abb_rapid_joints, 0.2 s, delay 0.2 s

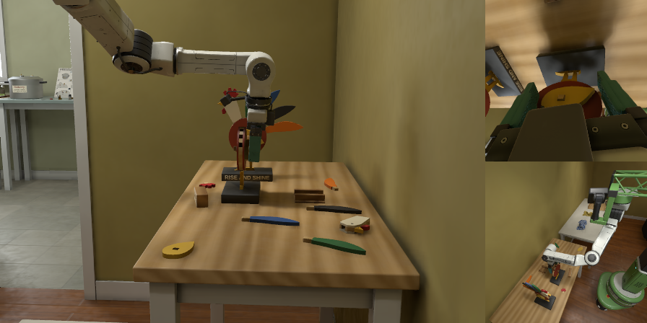R joints -84 59 86 79 -49 -91 5, 715 354 932, -6 17 -98, 0 -98 -17, 94. Torso joints 581. Base. Camera 767 -1060 1175, -6 98 -19, 100 6 0
MoveAbsJ [-84.2,59.1,85.8,79.3,-48.6,-90.8,5.0], vmax, fine, tool0;
g_MoveTo 94.0;
Set_torso [581.1];
Set_base [0.0,0.0,0.0];

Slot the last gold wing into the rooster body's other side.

MoveAbsJ [-82.4,59.3,84.9,77.6,-48.7,-90.6,5.2], vmax, fine, tool0;
Set_base [0.2,0.0,0.0];
